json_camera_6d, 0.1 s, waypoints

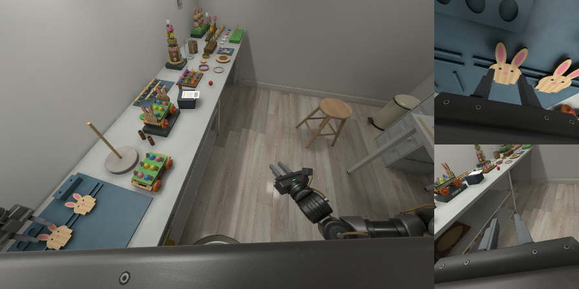R 249 91 678, -28 -52 81, 96 -24 18, 30. L -659 327 606, 38 64 67, 31 -76 57, 45. Base. Camera 750, 0 -59 -81
{"right": {"position": [0.249, 0.091, 0.678], "rotation": [-0.099, -0.819, -0.565, 0.955, -0.238, 0.177], "gripper": 0.030}, "left": {"position": [-0.659, 0.327, 0.606], "rotation": [-0.875, 0.009, 0.484, 0.306, -0.764, 0.568], "gripper": 0.045}, "base": [0.000, 0.000, 0.000]}

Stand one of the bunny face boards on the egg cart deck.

{"right": {"position": [0.249, 0.091, 0.678], "rotation": [-0.098, -0.821, -0.563, 0.955, -0.237, 0.179], "gripper": 0.030}, "left": {"position": [-0.659, 0.327, 0.606], "rotation": [-0.878, 0.006, 0.479, 0.306, -0.762, 0.571], "gripper": 0.075}, "base": [0.000, 0.000, 0.000]}
